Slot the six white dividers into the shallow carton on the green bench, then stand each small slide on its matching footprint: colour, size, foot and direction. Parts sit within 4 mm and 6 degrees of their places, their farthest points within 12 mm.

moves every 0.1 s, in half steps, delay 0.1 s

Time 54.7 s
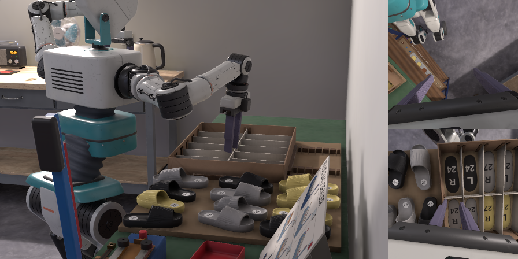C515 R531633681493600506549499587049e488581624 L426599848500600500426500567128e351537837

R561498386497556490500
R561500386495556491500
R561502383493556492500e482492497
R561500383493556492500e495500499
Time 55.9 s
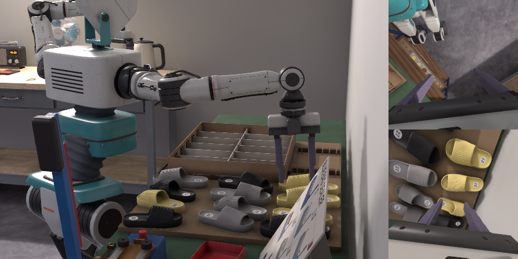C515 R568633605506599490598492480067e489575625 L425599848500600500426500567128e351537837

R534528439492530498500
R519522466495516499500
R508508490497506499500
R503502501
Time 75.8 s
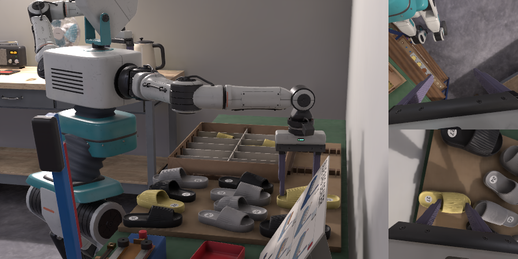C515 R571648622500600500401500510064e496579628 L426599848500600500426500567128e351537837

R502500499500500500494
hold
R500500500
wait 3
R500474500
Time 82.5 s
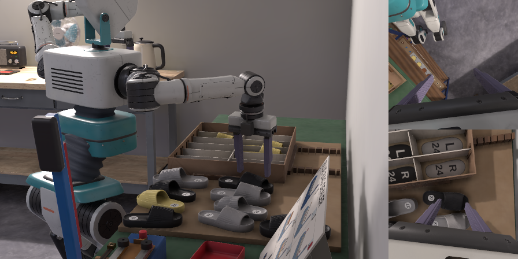C515 R544643650506599510586500449075e468576621 L426599848500600500426500567128e351537837

R501518502
R500508500
R500502500
R500502500500502500494
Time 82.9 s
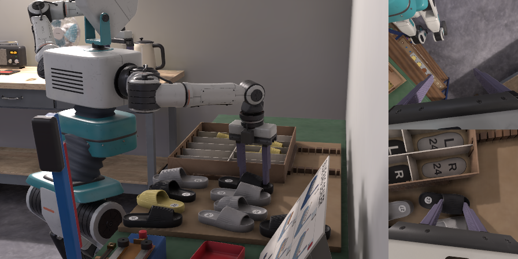C515 R544647650506599510586500449061e469576621 L425599848500600500426500567128e351536837

hold
hold
R500476500e497504499
R500446500
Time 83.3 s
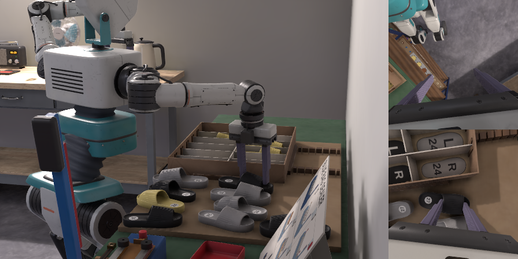C515 R544647650506599510586500449061e469576621 L425599848500600500426500567128e351536837

R500420500
R501410506
R509426534501496502500
R519450568501494502500e551490507
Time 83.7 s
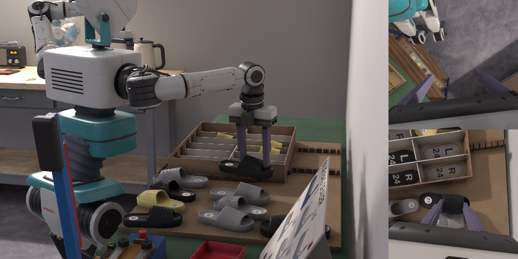C515 R544632651507599510586499448061e469573621 L425599848500600500426500567128e351537837

R528474595500492500500e570498512
R532488611500490500500e583500519
R534496617502490499500e590500526
R534500617502490499500e595506535
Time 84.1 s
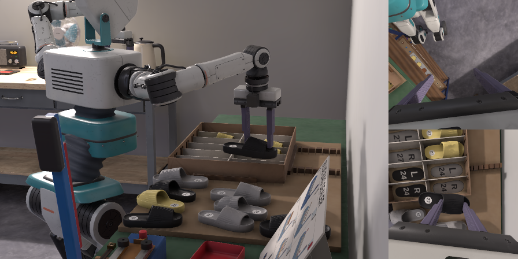C515 R550625669505599510588500453061e483572624 L425599848500600500426500567128e351537837

R534500617502490499500e597512543
R534500617502492499500e601524554
R534500617502492499500
R534500617502490499500
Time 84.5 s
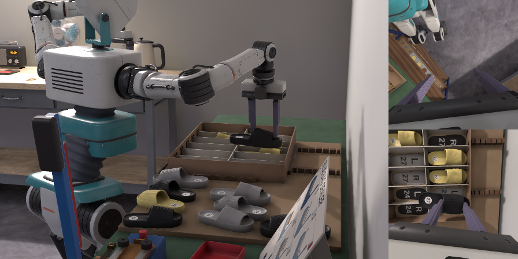C515 R557625695505599510592500460061e505575633 L426599848500600500426500567128e351536837

R534500617500490500500
R534500617500490500500
R534500617502490499500
R534500617501490497500
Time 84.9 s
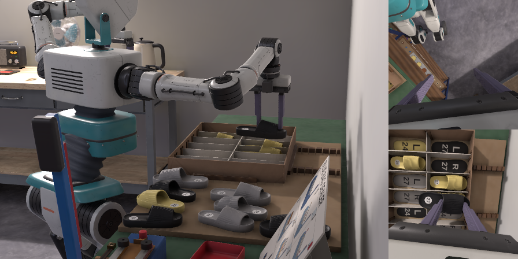C515 R565625720503599511594501466061e526582652 L426599848500600500426500567128e351536837

R534504617501490497500
R532510614502492499500
R526520589502494499500
R518528559501494497500
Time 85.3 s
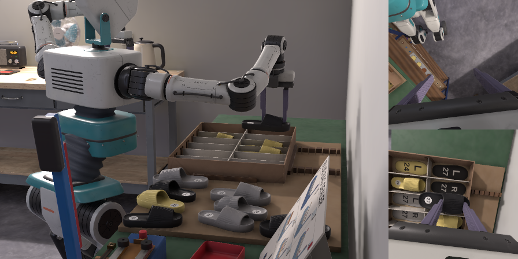C515 R572626745502599511596501473061e537588677 L426599848500600500426500567128e351536837

R510520529
R503508510
hold
hold
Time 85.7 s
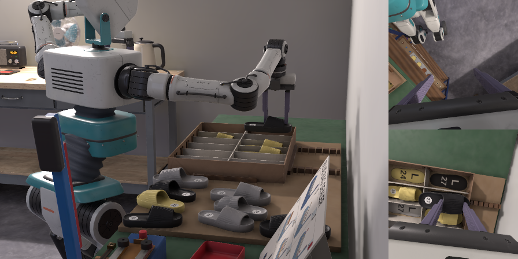C515 R574630754503599512597500475061e539590684 L426599848500600500426500567128e351536837

R499520498
R501544497
R502560499
R500560500
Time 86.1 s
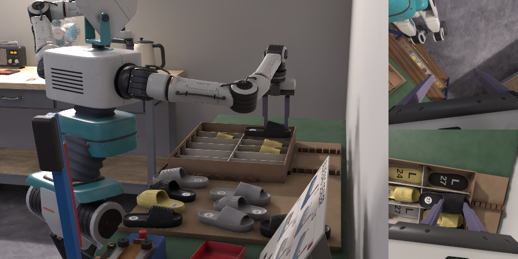C515 R575636753503599512597500475061e538591683 L426599848500600500426500567128e351537837

R500548500
R500534500500500500514
R500520500
R500510500
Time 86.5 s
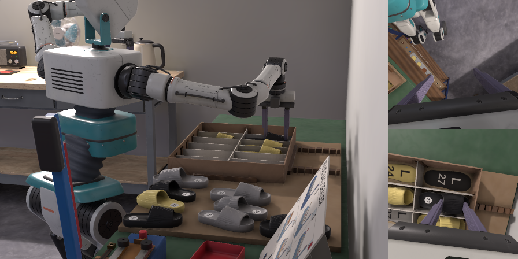C515 R575646754503599511597500476062e538594681 L426599848500600500426500567128e351537837

R500504500
hold
hold
hold
R500464496
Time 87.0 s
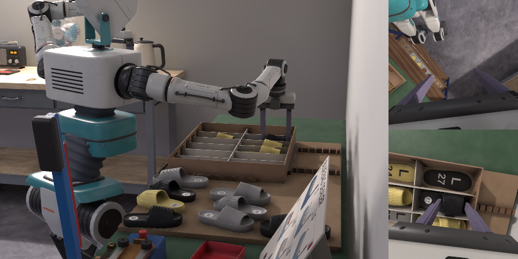C515 R575646754503599512597500476075e538595681 L426599848500600500426500567128e351537837

R496430486500504500503
R493430460501518502500
R489452430502534503500
R489474402504548502500
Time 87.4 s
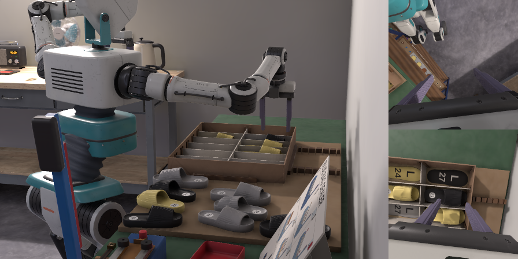C515 R574634748504599512594500467078e537591678 L425599848500600500426500567128e351536837

R487488387505558504500
R484496382505562504500
R484498382505562504500
R486498381504560502500
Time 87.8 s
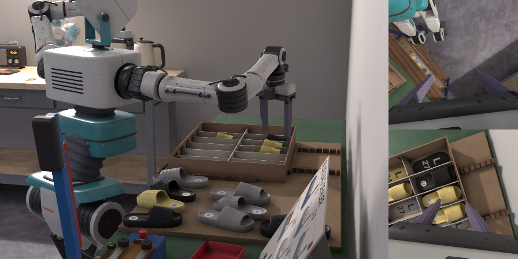C515 R570632723508599513571504430078e528585656 L426599848500600500426500567128e351537837

R486500381504560502500e417452414
R486500381505562501500
R486498381505562501500
R485498379504560500500
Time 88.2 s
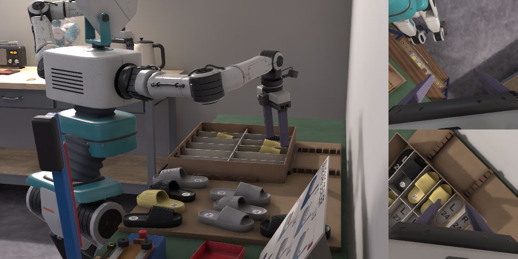C515 R567632697513598513532508406078e510574636 L426599848500600500426500567128e351537837

R487500378504560500500e410470458
R488500380503562498500e415480466
R488500380503562498500e419484473
R487498378503560498500e423484480
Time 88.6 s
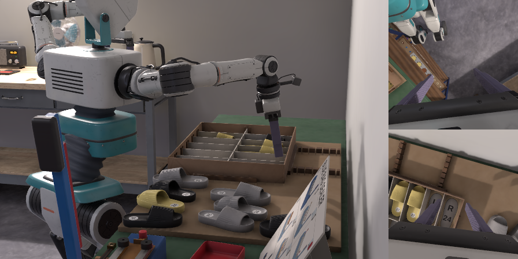C515 R564632671519598509486512402078e489567627 L426599848500600500426500567128e351537837

R487498378502560496500e432486487
R485500379501562497500e438490490
R487500378502562496500e448492494
R486498376501562495500e454492497
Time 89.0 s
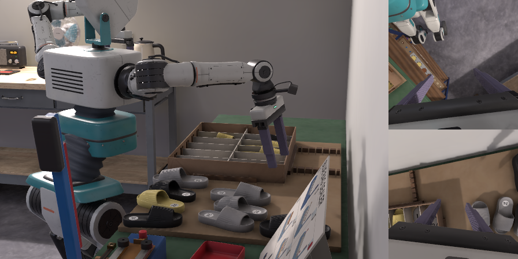C515 R561631645524597502444515419078e474565623 L426599848500600500426500567128e351537837

R486498376500560496500e462492499
R484498377500560496500e472494500
R483500376500562496500e482494501
R483498376497562495500e491496501
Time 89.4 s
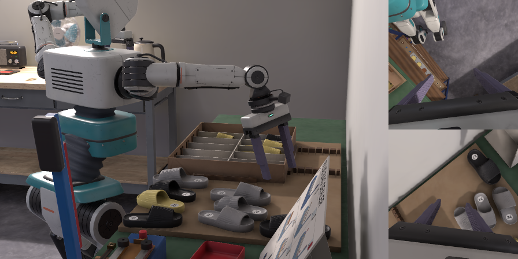C515 R557631618526596492414519453078e465563623 L426599848500600500426500567128e351537837

R483500376497562495500
R484504377497560495500
R484510382495558496500
R487520406496546498500
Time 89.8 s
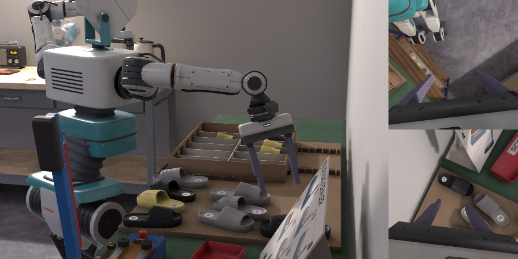C515 R553632590522595479403522496078e465563623 L426599848500600500426500567128e351537837

R491526438496532498500
R496518470497516499500
R499506491
R500500500500500500500
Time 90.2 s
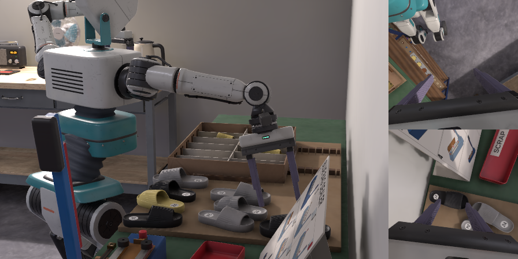C515 R552636579518595474404523516078e469564623 L426599848500600500426500567128e351537837

hold
R502504499
R506526494
R511546487500498500500
R511546487
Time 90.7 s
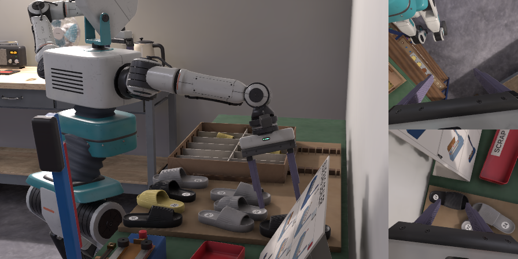C515 R552638578518595474404523516078e470565622 L425599848500600500426500567128e351537837

R507532489e510524497
R503516494
R502508499
hold
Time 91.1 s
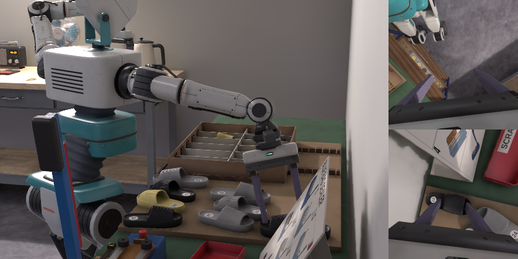C515 R554645576519595474404523515078e472570622 L426599848500600500426500567128e351536837

hold
R500498500500500500482
hold
hold
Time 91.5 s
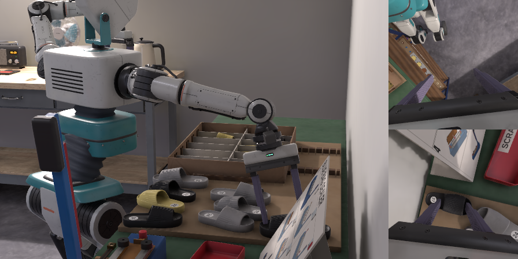C515 R554645576519595474404523515078e473570622 L426599848500600500426500567128e351537837

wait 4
R500500500500500500495
hold
hold
R500474500
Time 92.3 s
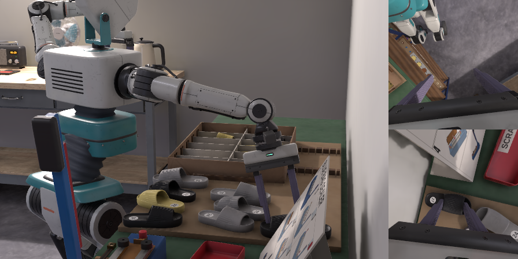C515 R554645576519595474404523515063e473570622 L426599848500600500426500567128e351536837

R500446500
R500420500
R501410506500498500500
R505424536500484500500
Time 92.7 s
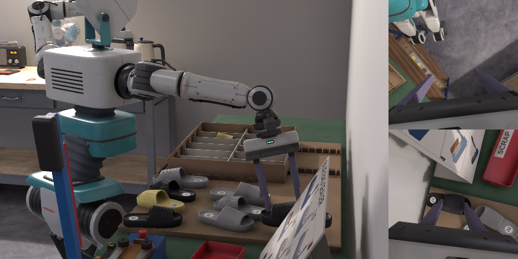C515 R554635576519595474404523515063e472565623 L426599848500600500426500567128e351536837

R512450572499466498500e470482501
R518474603500454500500e469494499
R521488622500446500500e474498499
R521498631502442499500e480504498
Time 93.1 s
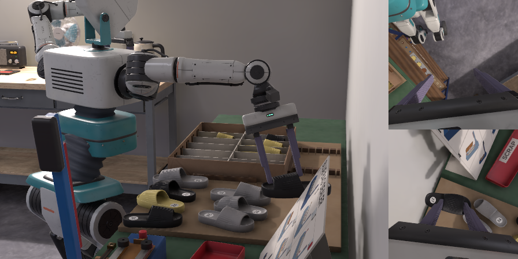C515 R556623590524594478403523493063e467560624 L425599848500600500426500567128e351537837

R521500631503442501500e489508497
R521502631503442501500e502512496
R520502632503442501500e512512497
R519500631503444501500e520512498
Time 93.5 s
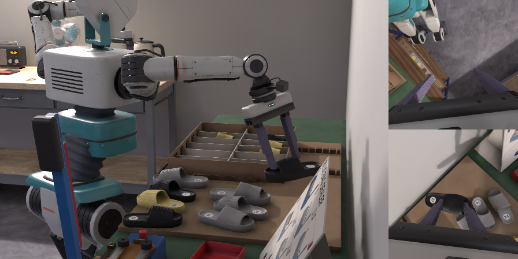C515 R561623618531594490415523453063e465561623 L426599848500600500426500567128e351536837

R519500631502444499500e530512499
R519502631500442500500e539512500
R517500629500442500500e550514503
R517500629503442501500e559518505
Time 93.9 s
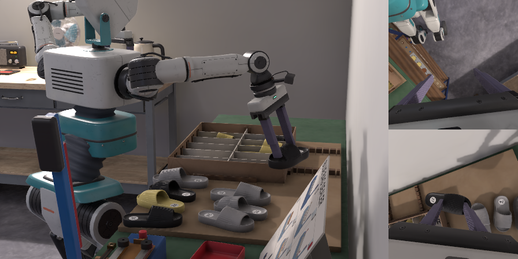C515 R565623646532595504442523422063e471563623 L425599848500600500426500567128e351537837

R516500630503442501500
R516500630502444499500
R516500630500444500500
R515500628500442500500
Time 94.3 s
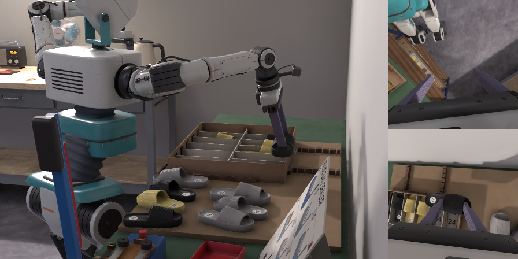C515 R569623675527595517481523405063e486566625 L426599848500600500426500567128e351537837

R514500626502442499500e593532540
R514500626502444499500e593540548
R515498628502444499500
R512500627500444500500
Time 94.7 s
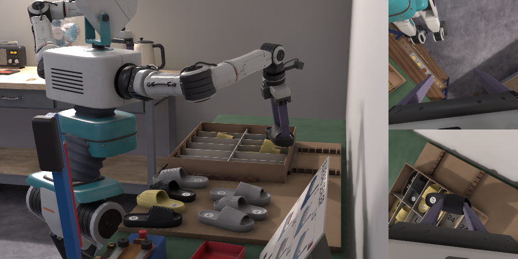C515 R572623703517595527523523405063e506573634 L426599847500600500426500567128e351537837

R512500627502444499500
R514500626502444499500
R514500626502444499500
R513500625500444500500
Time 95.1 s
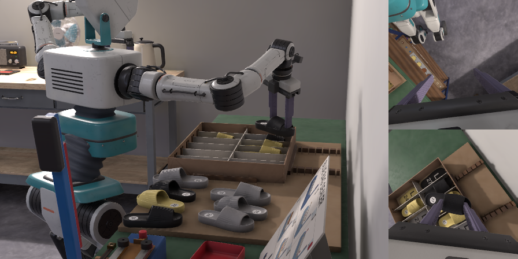C515 R575623730504595532560523424063e527584654 L426599848500600500426500567128e351537837

R513500625500442500500e551518639
R511504626501442497500e538498640
R512510620501446497500e521492638
R509522594501458497500
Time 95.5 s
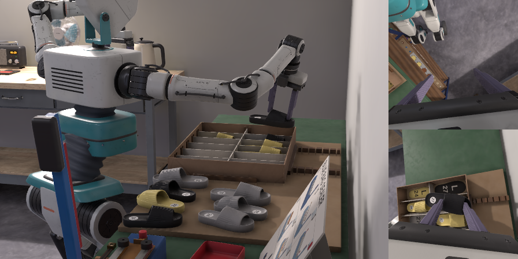C515 R577623757489595531587524457063e539588685 L426599848500600500426500567128e351536837

R508528565501470497500
R507520531
R502508511502496499500
R500502500
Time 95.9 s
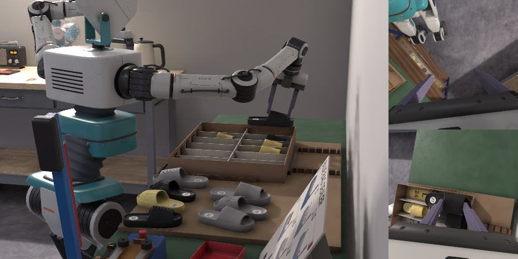C515 R579627772483595527595523478063e540587703 L426599848500600500426500567128e351536837

hold
R500502500
R500522500500502500500
R500544500499502498500
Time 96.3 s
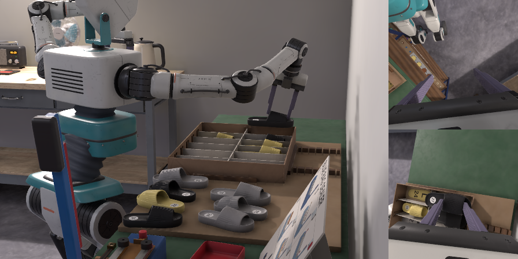C515 R579628772483595528595523479063e540587703 L426599848500600500426500567128e351536837

R500558500499502498500
R500560500
R499548498
R500534500500500500515
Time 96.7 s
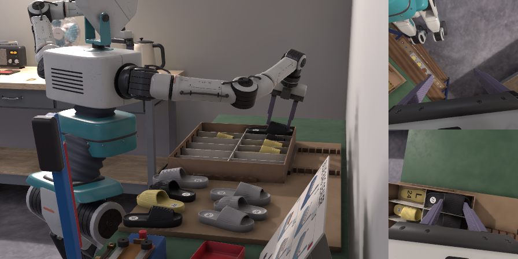C515 R579639772484595527595522477063e540593700 L426599848500600500426500567128e351537837

R500520500
R500510500
R500504500
hold
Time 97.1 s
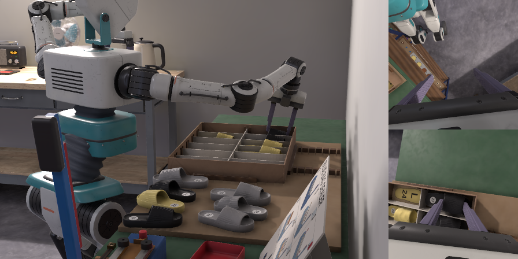C515 R579644772484595527595522477063e539595700 L426599848500600500426500567128e351537837

hold
hold
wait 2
R502482496
R505462493
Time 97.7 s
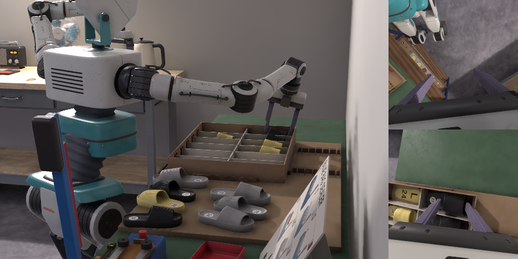C515 R579644772484595527595522477078e539595700 L426599848500600500426500567128e351537837

R507444489
R506442487
R504462491
R502486496
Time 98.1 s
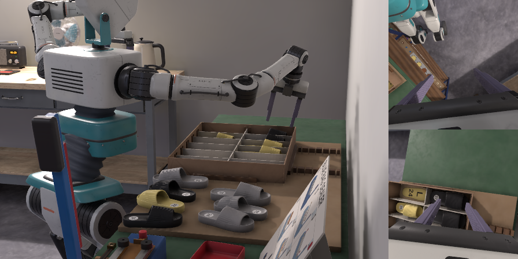C515 R580633770484595528595522477078e540590700 L426599848500600500426500567128e351536837

hold
hold
hold
B500500493
B500500480
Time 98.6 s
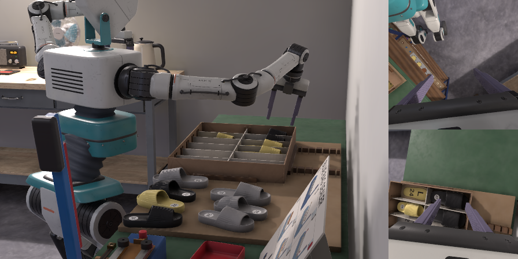C515 R580632770484595527595522477078e540589700 L426599848500600500426500567128e351536837

L502500499 B500500466
R501500497 B500500453
R501500497 L502500499 B500500443
L502500499 B500500435
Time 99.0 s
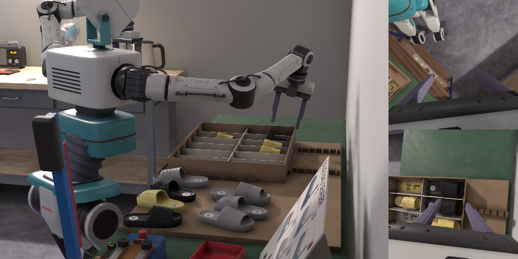C515 R583632753487595528592522469078e537589688 L437599846500600500433500574128e362536842

R501502497 B500500429
B500500426
R499500498 B500500427
L500500500 B500500431
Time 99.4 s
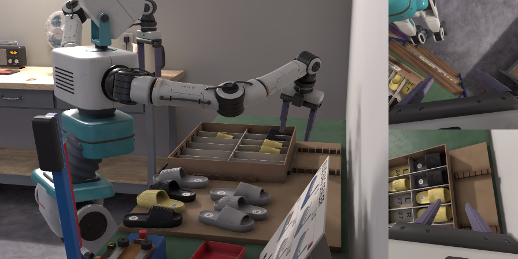C515 R585633716493595531584522450078e525589662 L461599837500600500449500586128e387536850

B500500437
B500500445
R501500502500500500500 B500500456
B500500468
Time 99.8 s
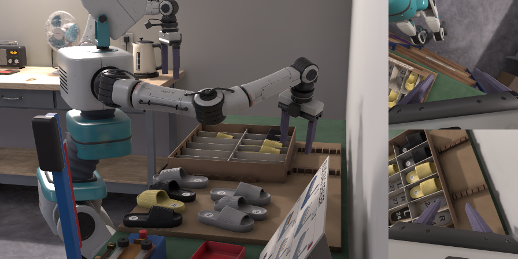C515 R579633682499595532572522435078e510589641 L481599825500600500467500594128e410536852

R500500504 L498500501 B500500482
B496500495
R500500504 L498500504 B486500501
R498498501 B473500501
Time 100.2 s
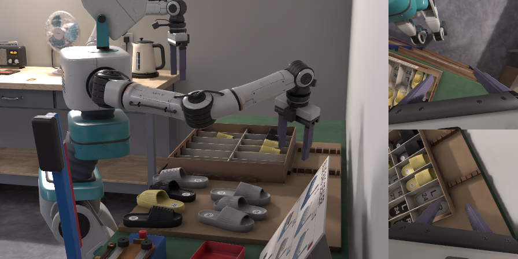C515 R575633672501595532568523430078e504590635 L486599820500600500473500596128e418536851

B468500500
B476500500
hold
hold
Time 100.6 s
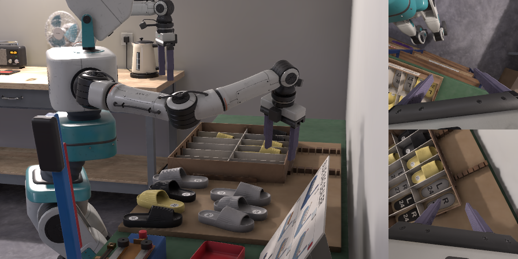C515 R564632669502595532568522430078e493589632 L474599818500600500473500596128e406537849

hold
hold
hold
hold
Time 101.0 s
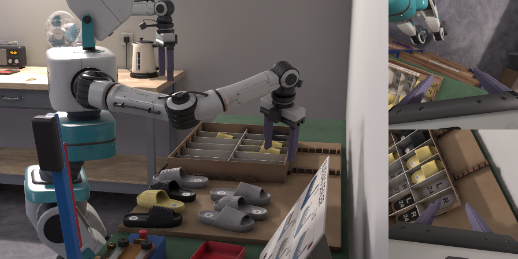C515 R565633670501595532568522430078e493589632 L475599818500600500473500596128e406537849

R500500468497498499490
R500500433493496500500
R500498401490492499500
R497498384487490498500
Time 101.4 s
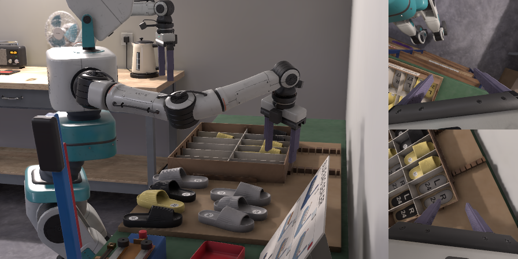C515 R565632663501596529569520431078e493589630 L475599818500600500473500596128e406537849

R489498374486490499500
R482498374485490497500
R470496378485490497500
R459496383485490497500
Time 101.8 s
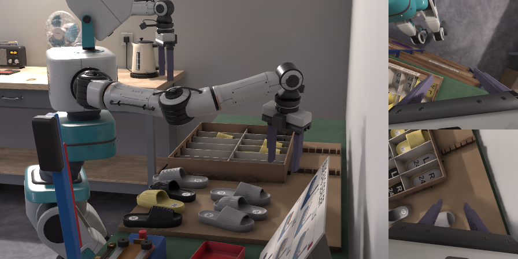C515 R562632636500598520575513435068e489585625 L475599818500600500473500596128e406537849

R446500388485490497500
R433506393485490497500
R422506402486490496500
R415504411486490496500
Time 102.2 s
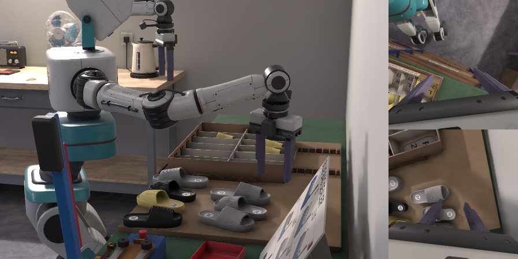C515 R551632612502600509580504440068e477585613 L475599818500600500473500596128e406537849

R410506418486490496500
R408512426489492497500
R425522444492494498500
R448528463495496499500
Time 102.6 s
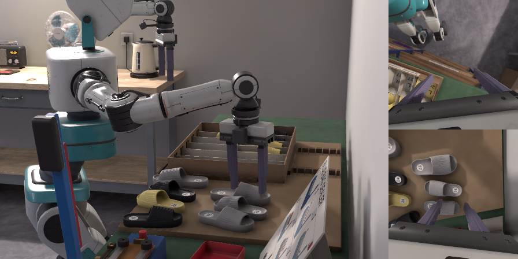C515 R531634593505600499584496446068e455582599 L475599818500600500473500596128e406537849

R475520482
hold
R500502500
R500500500
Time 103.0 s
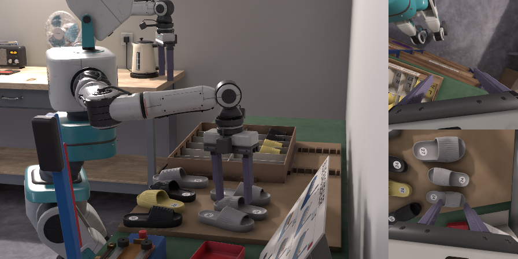C515 R524638588506600497585494447068e446580596 L475599818500600500473500596128e406537849

R500504500
R501526497
R502548496
R502548496
